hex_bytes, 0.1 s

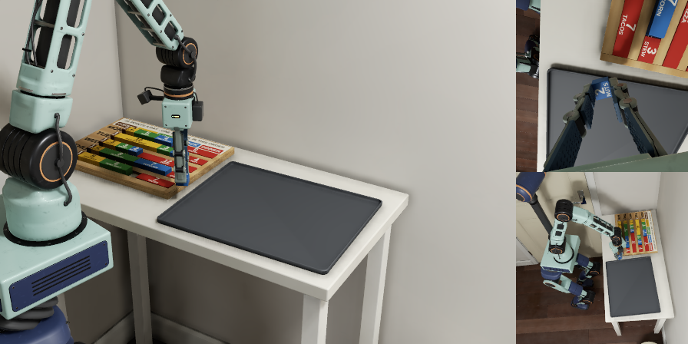R -162 761 1473, 0 100 0, 6 0 100, 25. Base. Camera 845, 1 46 89, 100 -1 0

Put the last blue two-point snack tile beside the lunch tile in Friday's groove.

84784180180080A651E5D800800800
